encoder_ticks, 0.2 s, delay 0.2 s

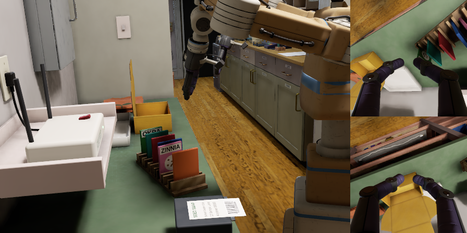R joints 113 40 -87 107 -84 11 68, 440 -216 231, 26 22 -94, -6 98 21, 14, tips 0 -16 146, 0 15 146. L joints 111 36 -85 105 -82 8 69, 450 186 229, 28 -25 -93, 8 97 -23, 15, tips 0 16 146, 0 -15 147. Torso joints 467. Base. Camera 130 1309 484, 30 -91 -27, -95 -30 -6
3330,2507,1064,3264,1095,2170,2822,14,0,-16,146,0,15,146,3310,2462,1076,3240,1115,2144,2837,15,0,16,146,0,-15,147,467,0,0,2048

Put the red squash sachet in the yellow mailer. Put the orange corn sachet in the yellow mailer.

3329,2506,1063,3261,1096,2169,2820,14,0,-17,146,0,15,146,3309,2462,1075,3238,1116,2143,2834,15,0,16,146,0,-15,147,467,11,-8,2108
